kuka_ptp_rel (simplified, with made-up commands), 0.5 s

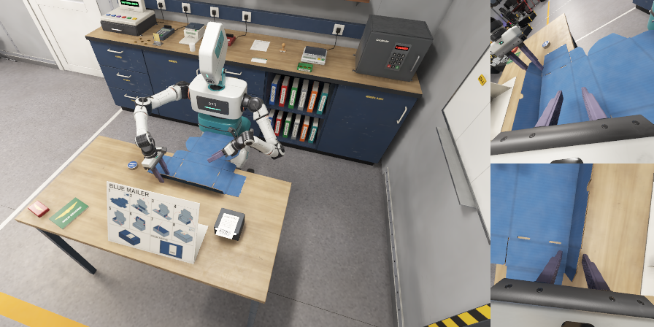R joints 101 20 -98 56 -70 85 -54, 599 -119 832, 0 21 -98, 100 -1 0, 50. L joints 34 38 -14 125 -94 89 -46, 417 93 867, 20 -74 -64, -94 5 -35, 48. Torso joints 194. Base. Camera 1334 532 1952, -64 -17 -75, -29 96 3

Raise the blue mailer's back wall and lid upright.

R: PTP_REL {A1 -1.01, A2 0.65, A3 -0.35, A4 0.29, A5 -0.39, A6 -1.02, A7 -0.60}
L: PTP_REL {A1 -39.58, A2 -6.29, A3 38.62, A4 9.65, A5 12.40, A6 -5.33, A7 -46.75}
L: GRIP(36.3)
